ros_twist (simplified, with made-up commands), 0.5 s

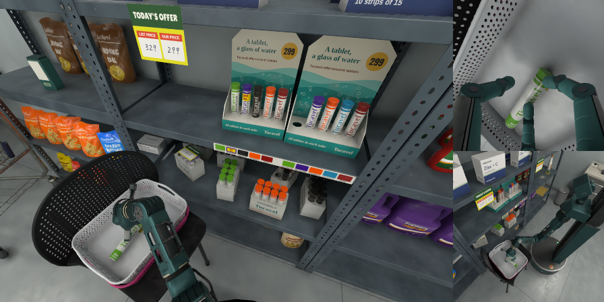R 403 417 162, 8 34 -94, -18 -92 -35, 50, tips 0 -33 153, 29 17 152, -28 16 152. Base. Head 9 43. Camera 112 14 851, 73 12 -68, 16 -99 0

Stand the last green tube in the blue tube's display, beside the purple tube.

twist: {linear: {x: 0.002, y: -0.039, z: -0.011}, angular: {x: -0.26, y: 0.05, z: 0.00}}
gripper: {position: 0.050}
thumb: {thumb_x: 0.000, thumb_y: 0.000, thumb_z: 0.000}
index: {index_x: -0.004, index_y: -0.001, index_z: 0.000}
middle: {middle_x: 0.000, middle_y: 0.000, middle_z: 0.000}
cmd_vel: {linear: {x: 0.000, y: 0.000}, angular: {z: 0.000}}
head: {pan: 0.00, tilt: 0.00}
